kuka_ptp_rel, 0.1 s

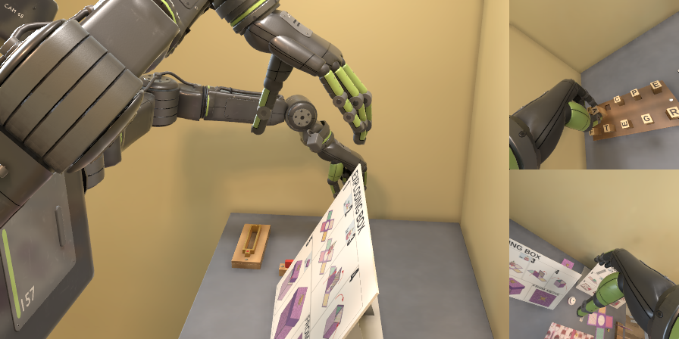R joints 133 3 -84 80 -85 97 -103, 419 81 1259, 0 0 -100, 100 0 0, 96, tips 15 -12 123, 21 106 124, 4 106 125, -13 107 122, -28 104 102. L joints 88 88 -98 71 95 -44 -5, 444 658 902, -1 2 -100, -97 -24 1, 3, tips 15 -35 124, 16 -60 125, 7 -44 66, -10 -41 58, -21 -40 53. Torso joints 396. Base. Camera 494 -648 1504, -17 91 -38, 98 18 -2

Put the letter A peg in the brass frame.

R: PTP_REL {A1 -0.05, A2 -0.04, A3 -0.04, A4 -0.11, A5 -0.03, A6 -0.03, A7 -0.08}
L: PTP_REL {A1 -0.31, A2 3.19, A3 0.98, A4 6.30, A5 -8.10, A6 -2.57, A7 12.91}
L: GRIP(0.6)
L: SET_middle({middle_x 0.0, middle_y -0.1, middle_z -1.4})
